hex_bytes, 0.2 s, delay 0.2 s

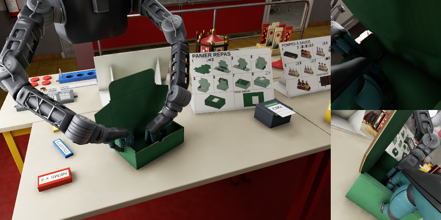R -177 619 750, 18 98 11, 73 -21 65, 8, tips 18 43 121, 24 66 125, 6 66 125, -10 43 55. L -54 658 842, 3 100 1, 90 -3 43, 24, tips 16 -26 124, 24 -65 124, 6 -66 124, -10 -40 65. Base. Camera 1474, -1 51 86, 100 3 0

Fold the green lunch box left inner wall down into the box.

80A8077F88D37FC7F3FEF8017E780C7FF8167FD800800800800800800800800800800800800B6D800800800800800800800800800800800800800800800
